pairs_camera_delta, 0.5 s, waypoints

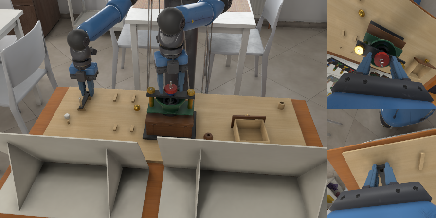R -294 -66 1292, 1 78 62, 100 5 -8, 22. L 23 -69 1061, 1 78 62, 99 -11 12, 53. Base. Camera 787, 0 -78 -63

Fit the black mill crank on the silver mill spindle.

R: position x=+31 y=-31 z=-48 rotation rx=+0.0 ry=+7.8 rz=+6.4 grip=-22 | L: position x=+20 y=-6 z=-35 rotation rx=+0.0 ry=+0.8 rz=+0.6 | base forward=+0 left=+0 turn_left=+0.0
